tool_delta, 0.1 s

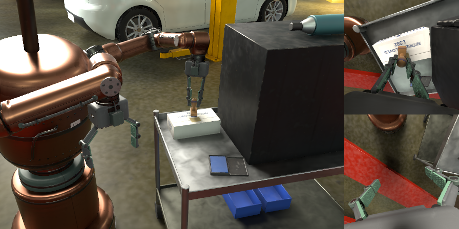R -169 551 726, 0 100 0, 76 0 65, 138. L 101 628 1224, -5 98 -17, 96 0 -29, 28. Camera 775, 0 49 87, 100 0 0

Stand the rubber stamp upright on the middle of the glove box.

R500500500500500500500 L502499506500500500472
